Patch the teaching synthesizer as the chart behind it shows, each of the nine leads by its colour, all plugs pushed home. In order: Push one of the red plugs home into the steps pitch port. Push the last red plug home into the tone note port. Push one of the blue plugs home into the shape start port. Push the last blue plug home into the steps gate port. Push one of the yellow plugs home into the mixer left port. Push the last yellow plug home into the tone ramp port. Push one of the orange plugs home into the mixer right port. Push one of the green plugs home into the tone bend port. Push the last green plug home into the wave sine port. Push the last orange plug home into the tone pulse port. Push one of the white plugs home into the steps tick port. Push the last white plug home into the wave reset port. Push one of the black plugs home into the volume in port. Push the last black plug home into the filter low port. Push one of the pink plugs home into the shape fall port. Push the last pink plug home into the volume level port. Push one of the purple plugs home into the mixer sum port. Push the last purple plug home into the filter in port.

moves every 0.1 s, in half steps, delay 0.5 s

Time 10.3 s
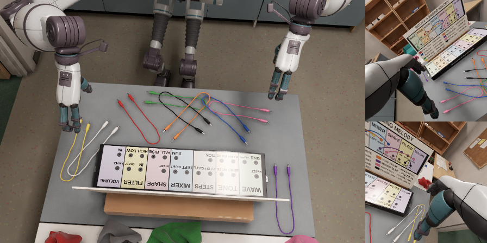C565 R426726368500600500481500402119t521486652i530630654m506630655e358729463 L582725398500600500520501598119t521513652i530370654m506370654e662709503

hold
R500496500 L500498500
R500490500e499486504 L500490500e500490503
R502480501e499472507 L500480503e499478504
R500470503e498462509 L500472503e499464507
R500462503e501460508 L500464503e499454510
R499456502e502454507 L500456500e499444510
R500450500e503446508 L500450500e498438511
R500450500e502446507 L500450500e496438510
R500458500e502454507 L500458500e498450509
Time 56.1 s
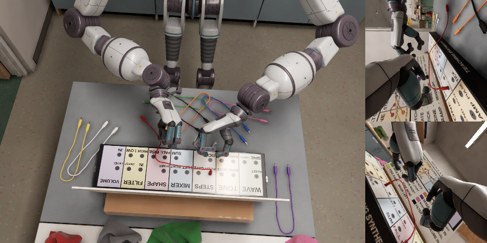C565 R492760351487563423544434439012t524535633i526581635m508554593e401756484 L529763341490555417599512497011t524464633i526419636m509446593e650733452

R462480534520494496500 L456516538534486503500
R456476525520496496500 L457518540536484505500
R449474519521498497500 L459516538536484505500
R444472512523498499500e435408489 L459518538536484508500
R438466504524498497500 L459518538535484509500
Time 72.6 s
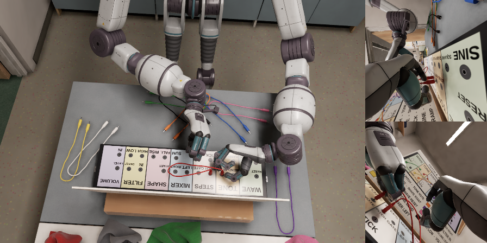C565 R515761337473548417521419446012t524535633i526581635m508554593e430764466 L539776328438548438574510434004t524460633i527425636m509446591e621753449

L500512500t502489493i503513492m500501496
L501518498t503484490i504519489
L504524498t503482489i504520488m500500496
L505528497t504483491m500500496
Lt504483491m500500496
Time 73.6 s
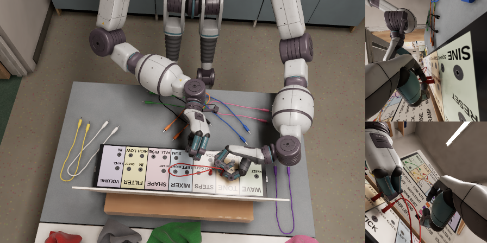C565 R515761338473548417521419446012t524535633i526581635m508554593e430764466 L539778328438548438574511434000t523452631i527431634m509446587e620753449

R498498496 L500502500499500502500t502500499i500501498m500500507e507498501
R490498496499500502500 L500502500t501508502i498493501m500502510e506498502
R477498496497498503500 L503502500t500509502i496491501m499499508
R453500499497494503500 L506492505t500509502i497492501m499499505
R428502500496492505500 L511480512t500504501i499497501
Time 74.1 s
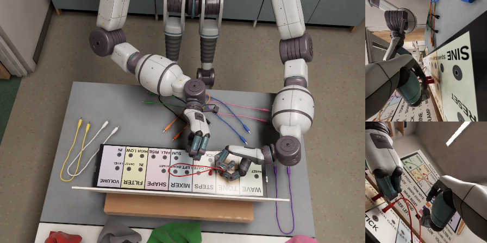C565 R515761338473548417521419446012t524535633i526581635m508554593e430764466 L539778328438548438574511434000t523452631i528431634m509446581e620753449

R404504501493492505500e407466524 L517468520t500500501m500500501
R391506500492490506500e396458528 L521458521t500499500i500501500
R387506499492488506500e396452534 L523452520501502498500
R389506499493488505500e405450536 L523450520505502497500
R401504498493490505500e421454532 L517452517508506494500
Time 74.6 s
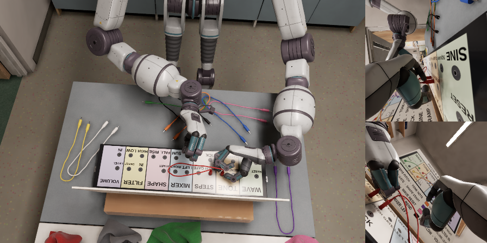C565 R510761337474547416523418447012t524535633i526581635m508554593e424763467 L540777328438547438574511434007t524461633i527422635m508446592e622753449

R416506498495492503500e439462527 L514458515513508488500
R442506499496496502500e460474518 L508462509520512483500
R464504498499498502500 L506464505524514479500
R486504498 L502474501520512480500
L502480501516510482500
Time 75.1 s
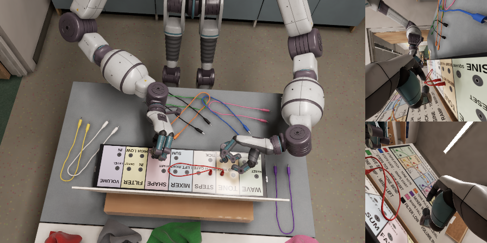C565 R480761336480539410533416456012t524535633i526581635m508554593e395749476 L546764334438550439574511434007t524461633i526422635m508446593e631749452

L500484503513510485500
L500482503515508486500
L500486503515508486500
L502484501513508485500
L499484502512508486500
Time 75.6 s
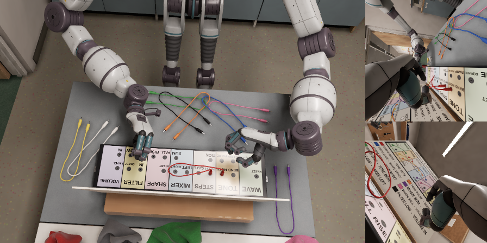C565 R469762336483537409536416460012t524535633i526581635m508554593e389745479 L548756337443568455569511429007t524461633i526422635m508446593e634738441

L499484502512508486500
L500486503513508485500
L500482503512508484500
L499484502512508484500
L497484503512510484500
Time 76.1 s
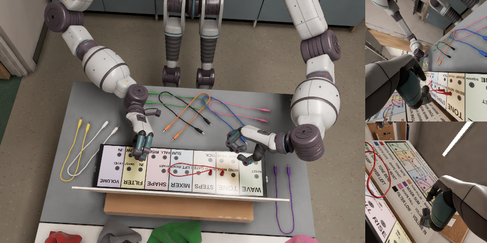C565 R469762336483537409536416459012t524535633i526581635m508554593e389745479 L548752339449580468565510425007t524461633i526422635m508446593e632731432

L499482504514512481500
L499478507517514475500e483448453
L499478510517518475500e487434448
L501480511515522474500e487432451
L502488515514524475500e484440457
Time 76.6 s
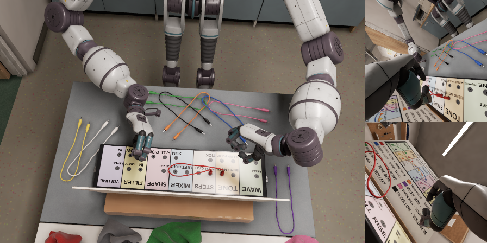C565 R469762336483537409536416459012t524535633i526581635m508554593e389745479 L548749340458588479561510422007t524461633i526422635m508446593e629726425

L504490517511526478500e485444463
L504492520509528478500e487440467
L504496522507530480500e490438469
L504500520505526483500e493446475
L502500515505520486500e496456480
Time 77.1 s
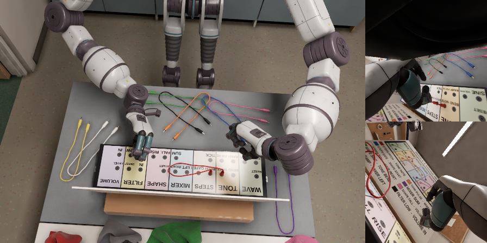C565 R469762336483537409536416459012t524535633i526581635m508554593e389745479 L549744343476597496551509415007t524461633i526422635m508446593e625713413

L502500513503516487500e495460482
L502500513502516489500e495460485
L502498513501518490500e495460488
L502498515501518490500e493460486
R500502503 L502500515502516489500e493460486
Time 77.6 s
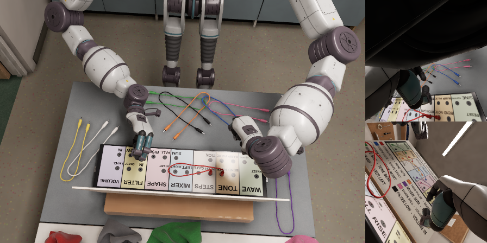C565 R469762336483537409535416459012t524535633i526581635m508554593e389745479 L551743348495600507530508405007t524461633i526422635m508446593e623698405

L502500513502516489500e491458486
L502500513501516490500e491458486
L501498514499516489500e489456488
L502500515499516489500e489458488
L502498515499518489500e486456488
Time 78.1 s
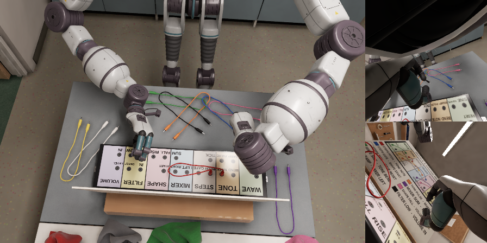C565 R469762336483537409536416459012t524535633i526581635m508554593e389745479 L553743353508599508514507401007t524461633i526422635m508446593e621685400

L503500521499524483500e481446486
L503500527497530479500e472432483
L503502530496532478500e468426485
L505500531494534479500e465424488
L503500532493534481500e460422488
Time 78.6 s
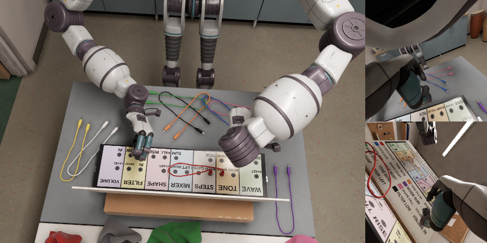C565 R469762336483537409536416459012t524535633i526581635m508554593e389745479 L554743356520598506499506400007t524461633i526422635m508446593e619673397

L506500532492532479500e455422490
L506502532490532481500e454432492
L506502529492530482500e464454495
L506508527492526485500e476480494
L506518524492524488500
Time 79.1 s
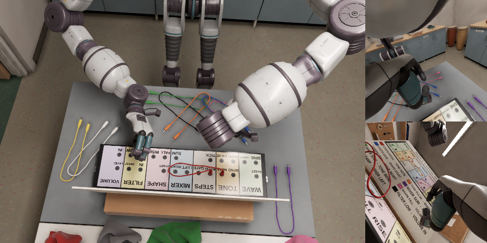C565 R469762336483537409535416459012t524535633i526581635m508554593e389745479 L556744363536593495475505403007t524461633i526422635m508446593e612658394

L506528524492522491500
L506536521492520491500
L506550521495520493500
L505556518495518496500e484526494
L504536511e489514498
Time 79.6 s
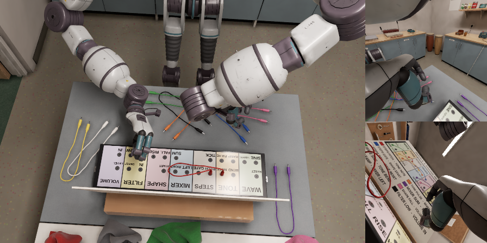C565 R469762336483537409536416459012t524535633i526581635m508554593e389745479 L559745371547584474448503415007t524461633i526422635m508446593e602644392

L500512503
L500500500500500500500
hold
hold
hold
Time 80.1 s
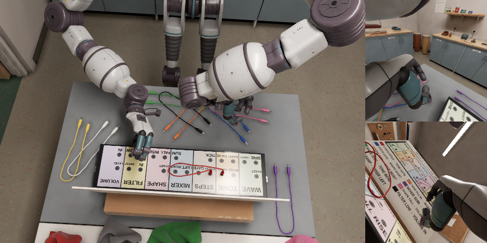C565 R469762336483537409536416459012t524535633i526581635m508554593e389745479 L560757375546579461433502425007t524461633i526422635m508446593e598649390

R498500499
R500498497
hold
hold
hold
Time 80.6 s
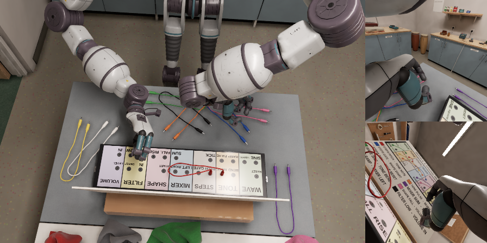C565 R469762336483537409536416459012t524535633i526581635m508554593e389745479 L560757375547579461433502426007t524461633i526422635m508446593e598649391

L502542507500508500500
L507582514500514500500
L508608518500518500500e480566490
L507606517499518502500e477562493
L505602518499518502500e479562497
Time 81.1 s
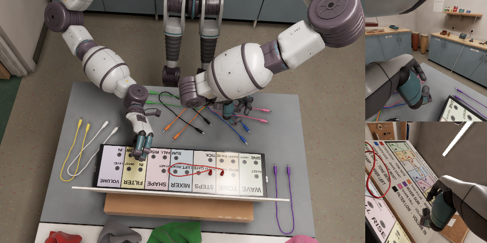C565 R469762336483537409536416459012t524535633i526581635m508554593e389745479 L560757375547579461433502426007t524461633i526422635m508446593e598649391

L505588515499516502500e482556500
L505562512499510502500
L503538508499506502500
R500500500 L502516504
L500506503502502501500
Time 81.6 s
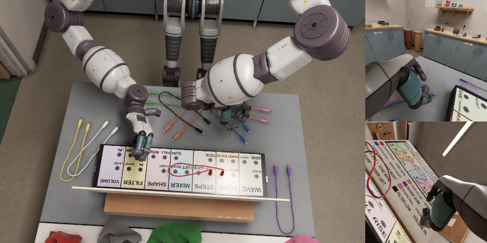C565 R469762336483537409536416459012t524535633i526581635m508554593e389745479 L561780378541579455424502435007t524461633i526422635m508446593e594661389

hold
hold
hold
hold
hold
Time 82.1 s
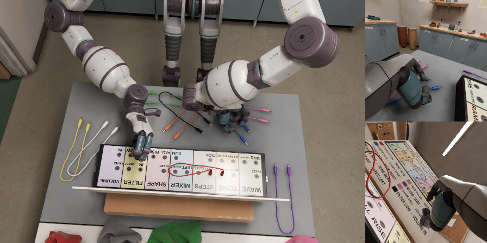C565 R469761336483537409536416459012t524535633i526581635m508554593e389745479 L562792381537579451420501440007t524461633i526422635m508446593e591671389

R502502501
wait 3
L504506493t500503500i500497500e506510502
L510512485e519522506
R500500500 L520524475e529534509
L528532466498498499500e525532508
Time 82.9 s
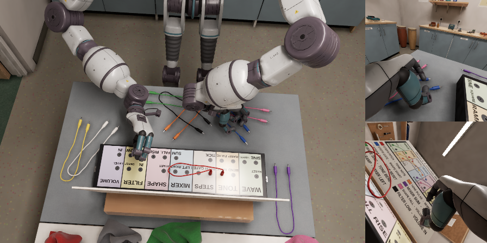C565 R469762336483537409536416459012t524535633i526581635m508554593e389745479 L562792381537579452420501441007t524461633i526422635m508446593e591671389

L526530467
L518524476
L510520482e507516504
L506520490e510524506
L505520497e513528509
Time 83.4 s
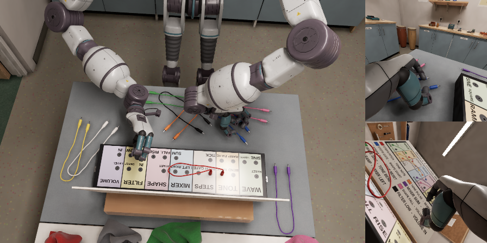C565 R469762336483537409536416459012t524535633i526581635m508554593e389745479 L564794378537580452420501440011t524464633i526419635m508446593e595675390

L506522500e513530509
L506522500e509524505
Lm501499501
L507518498
hold
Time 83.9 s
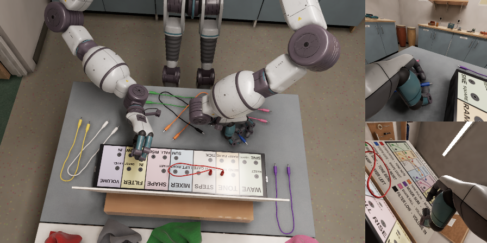C565 R469762336483537409535416459012t524535633i526581635m508554593e389745479 L568800371538579452420502440012t524464633i526419635m508446593e597680391

Lt496501502i499499501
Lt498498502i500502501
L505510497t498496502i500504501
L505510497t498496501
Li500504501
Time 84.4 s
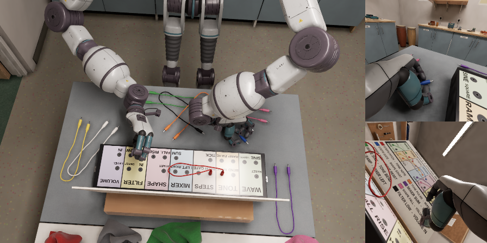C565 R469762336483537409535416459012t524535633i526581635m508554593e389745479 L568802372538579452420502440011t527464632i526420635m509446593e599683392

Li500504501
Lt497498501i500504501
Lt498498501i501505500
Lt498497501i501505500
Lt498497501i501505500
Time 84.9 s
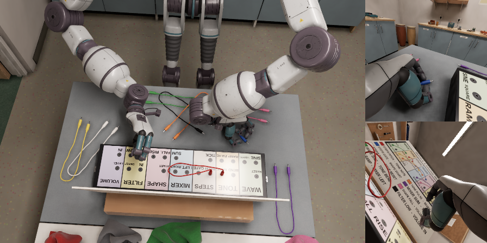C565 R469762336483537409536416459012t524535633i526581635m508554593e389745479 L568802371537579451420501440006t527461633i527423635m509445593e600683393

Lt498501501i499500500
Lt498498500i500503499m500500499
Lt498495498i501505497m500501496
L503508500t498494498i501506497
L503504500m500500496
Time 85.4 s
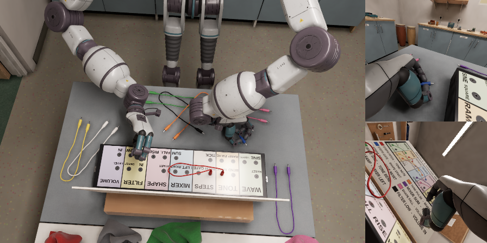C565 R469762336483537409535416459012t524535633i526581635m508554593e389745479 L568802371537579451420501440001t527459633i528429635m509445593e600683392

L504498501m500500496
L504492501m500500496
L502486501
L500482500t500496499i500504499m500500496
L500474500t500497499i500502499m500500496
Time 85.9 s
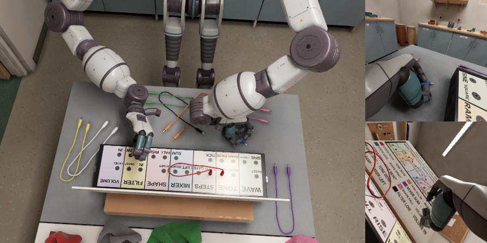C565 R469762336483537409536416459012t524535633i526581635m508554593e389745479 L568802371537579451420501440000t527458632i527431635m509446589e600683392

L500460500m500499497
L500454500i500502499
L499464502m500499500
L499478502m500500501
L500490500
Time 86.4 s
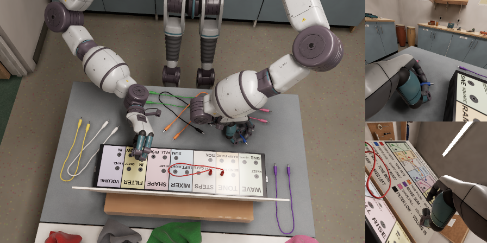C565 R469761336483537409536416460012t524535633i526581635m508554593e389745479 L569799371537579451420501440000t524458633i527432635m509446584e601681392

hold
hold
hold
hold
L495494503503498500500i501503499
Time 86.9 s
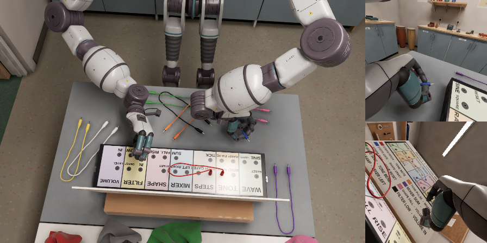C565 R469762336483537409536416459012t524535633i526581635m508554593e389745479 L569789371537579451420501440000t524458633i527431635m509445582e604675392

L488486508506494502500t501496498i501504498m500500499
L477470514509488508500t501495498m500499498
L467458522514484512500m500499497
L458440527519480514500t501494498i501505498e513470501
L450432533522476517500i501506498e514468502
L443426535523474520500t501493497i501507497e520472504
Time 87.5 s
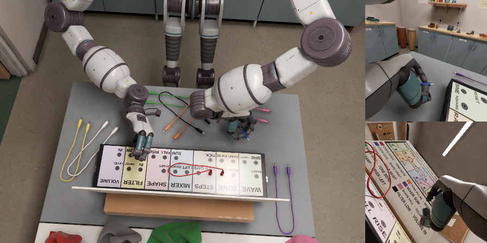C565 R469762336483537409536416459012t524535633i526581635m508554593e389745479 L568787372538580454421502438000t524458633i528432635m509445582e604674392

L444426536523472523500t501492496e524478506
L447426536521472524500t501490496i501508496e527480508
L446424537519472524500t501489495e527482508
L444422536519472524500e529482509
L447428536519472524500t501490495i502509495e530488511
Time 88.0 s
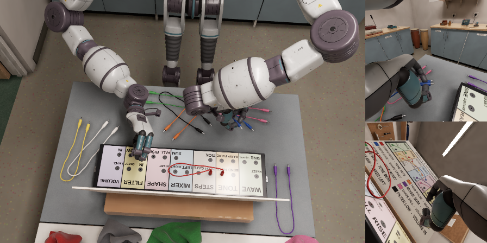C565 R469762336483537409536416460012t524535633i526581635m508554593e389745479 L556772381533591474434503425000t525458633i528432635m509444579e608667393

L458440530516478522500e528492511
L469456523511482518500e523494510
L473466522510484516500e520498507
L472462520508484515500
L463448526508480521500
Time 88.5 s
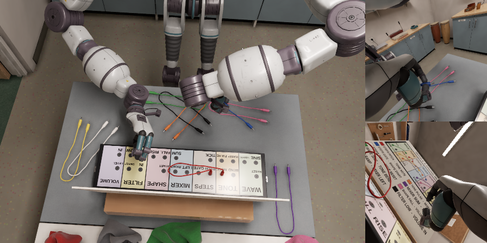C565 R469762336483537409536416459012t524535633i526581635m508554593e389745479 L542754391518598494451503413000t525457633i527432635m509444579e614663394

L455436533510476525500
L457434534510476525500e534492516
L464440529509480524500e531490516
L470438522507482522500e534490516
L474436517506482521500e535492518
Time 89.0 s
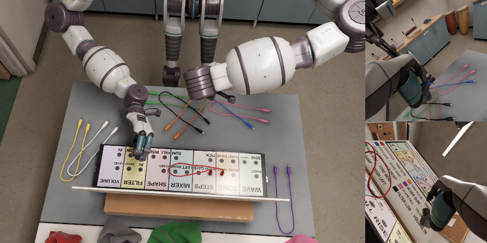C565 R469762336483537409536416459012t524535633i526581635m508554593e389745479 L533742397503600504466504406000t525457633i528432635m509444579e619661397

L479432511506482521500e537490519
L485424508504482520500e534484522
L490422505504484517500e534482522
L494422500502486515500e531482519
L500422494502488515500e531480519
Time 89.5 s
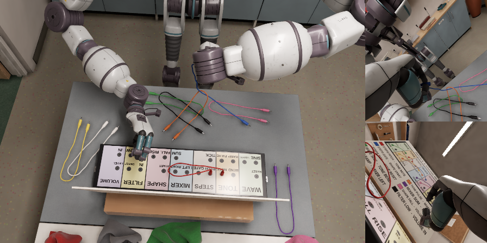C565 R469762336483537409536416459012t524535633i526581635m508554593e389745479 L522725405482598508483505402000t525457633i528432635m509444579e627658401

L504420490504490514500e530480521
L511424488502490513500e528480522
L515434486501490511500e530484524
L524446484501490511500e534492525
L530450481501490511500t501491496i501507496m500500499e536494529
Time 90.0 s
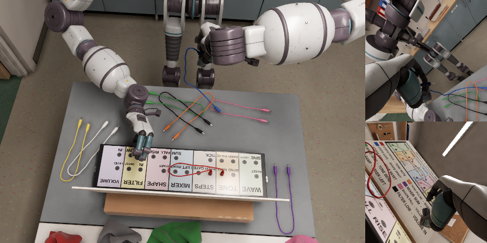C565 R469762336483537409536416459012t524535633i526581635m508554593e389745479 L518703406465593507498506400000t525457633i528432635m509444579e638653407

L540458479501490511500t501494498i501505498e542498534
L548464476499490510500t501495498i500504498e546502538
L559476472499490510500e548508542
L566484470501490511500e551512548
L574492467499490510500e553514552
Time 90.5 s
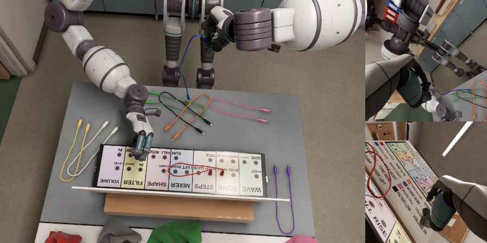C565 R469762336483537409536416459012t524535633i526581635m508554593e389745479 L522685402455589503506507400000t525457633i528432635m509444579e646649414

L580506467499490510500e552520553
L577512464499490510500e547520552
L570516463499490510500e540518546
L554522465498492509500e529518534
L539526465498492509500e519518524
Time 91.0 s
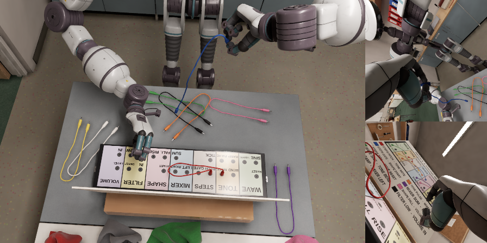C565 R469762336483537409536416459012t524535633i526581635m508554593e389745479 L538679395446584498515508401000t525457634i527432635m509444578e659651426

L522526466498492506500
L511532467498490506500
R500508503500500500500 L499544467499490507500
R500500500 L489544467498492509500
L472550462498492509500e489520485
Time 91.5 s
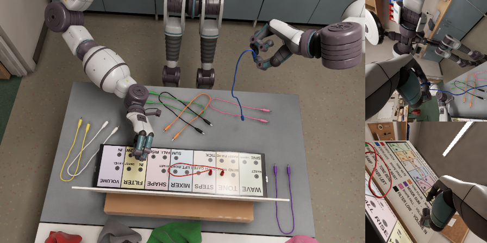C565 R469762336483537409536416459012t524535633i526581635m508554593e389745479 L553683386439579493522508403000t525457634i527432635m509444578e668655435

L456560462498490509500t501494497i501505498e483522477
L441568458495490509500i501504498e477528469
L431574458495490509500i501505498e471536464
L426576457496490510500t500493496i501506496e465538461
L426576457496488510500t500492496i501507496e461540463
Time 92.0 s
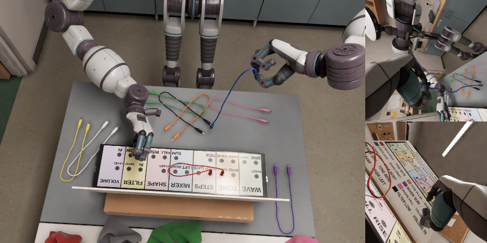C565 R469762336483536408536416460012t524535633i526581635m508554593e389745479 L553694376434574487529509405000t525457634i527432635m509444578e668661436

L426576457495488509500t501491496i502508496e459544464
L426576457494488510500t501490495e457548465
L425578458494488510500i502509495e454564468
L425576458494488510500t501489495i501510495e450576472
L426578457494488510500e446572474
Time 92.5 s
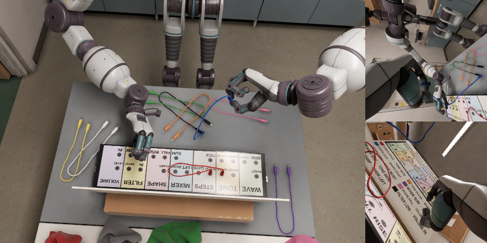C565 R469762336483536408536416460012t524535633i526581635m508554593e389746479 L537711365430568480536510407000t525457633i527432635m509444578e662668428

L426576457494488510500e442576478
L425574458495488509500e438584483
L430574462495490509500e441576485
L456546474
L485514490497496503500
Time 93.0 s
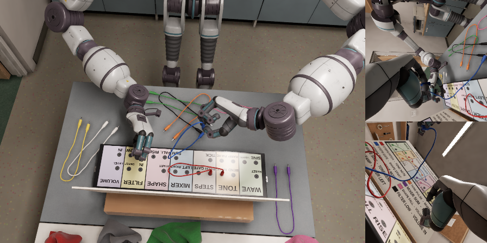C565 R469762336483536409536416460012t524535633i526581635m508554593e389745479 L517731353426561471543509410000t525457633i528432635m509444578e649684418

L500496500
L502500504t500492497i501507497
Lt501495498i501504498
hold
L497500497
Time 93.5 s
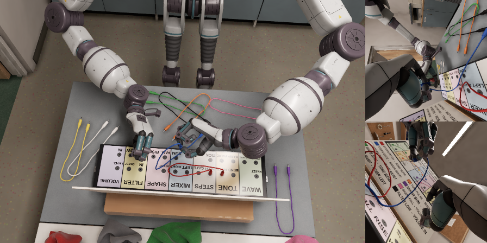C565 R469762336483536409535416460012t524535633i526581635m508554593e389745479 L501747343425555464549510413000t525457633i527432635m509444578e634701413

hold
hold
L501500498
hold
hold
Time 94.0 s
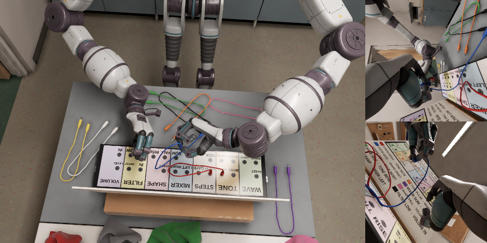C565 R469762336483536408536416460012t524535633i526581635m508554593e389745479 L501746343425554463549510414000t525457634i528432636m509444578e634701413

L469532484497496503500
L441564467496492507500e439566494
L431584463496490507500t500494497i500505497e428582498
L443578465495490506500t500493497i501506497e436566500
L463574478496494505500t500492496i501507496e449548503
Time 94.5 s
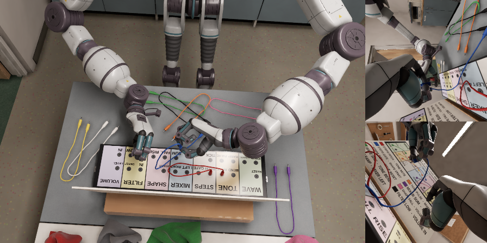C565 R469762336483536408536416460012t524535633i526581635m508554593e389745479 L501746343425554463549510414000t525457634i528432636m509444578e634701413

L481572491497496503500t501491496i502508496e460550513
L491558498t501490495e472550520
L496540502t501489495i502509495
L500520500t501491496i501508496
Lt501494497i500506497
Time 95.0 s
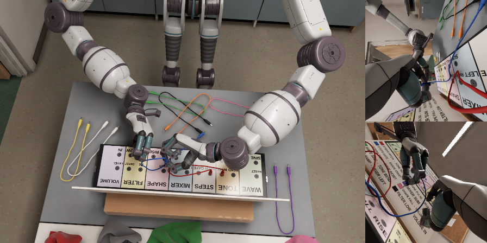C565 R468762336483536408535416460012t524535633i526581635m508554593e389745479 L487765334424549457554510416000t525457634i527432636m509444578e618717412

Lt499495498i500505498
hold
hold
hold
hold
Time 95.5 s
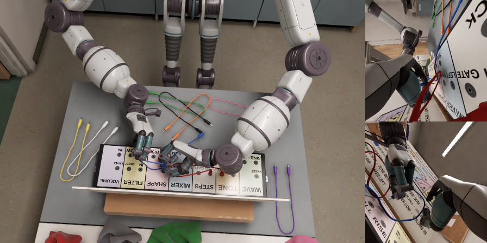C565 R469762336483536408536416460012t524535633i526581635m508554593e389745479 L486774334424548456555510417000t525457634i528432636m509444578e614725415

L502500501
hold
hold
hold
hold
hold
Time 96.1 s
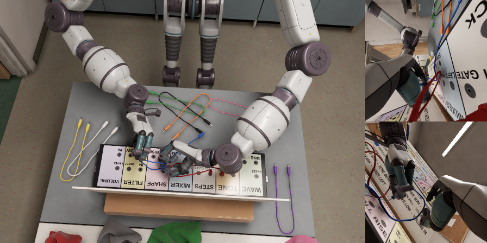C565 R469762336483536408536416460012t524535633i526581635m508554593e389745479 L486774334424548456555510417000t524457634i527432636m509444578e614725415

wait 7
L500502500501500498500
L500504500505500497500
L498508499510500495500
L497512500511500494500
L499516502
L500516500
